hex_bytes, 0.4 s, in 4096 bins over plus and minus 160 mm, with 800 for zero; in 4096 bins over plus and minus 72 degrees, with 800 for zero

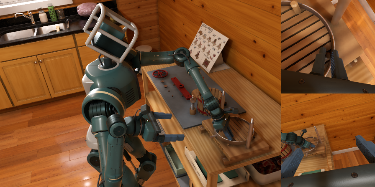R 57 608 683, 92 31 24, 25 0 -97, 110. L 363 945 952, 44 87 -24, -49 1 -87, 13. Base. Camera 1047, -6 55 83, 99 10 0

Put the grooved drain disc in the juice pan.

8008008008008008000007FC80480C7FF7FE7EFC79800800800
